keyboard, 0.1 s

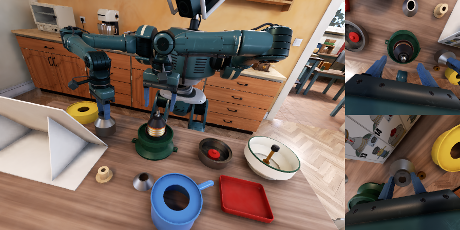R -233 370 527, -1 100 0, -71 -1 71, 43. L -13 279 485, 0 100 0, -98 0 17, 82. Base. Camera 481, 7 54 84, 99 -13 0

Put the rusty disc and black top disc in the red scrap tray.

R> f1 x10 L> w1
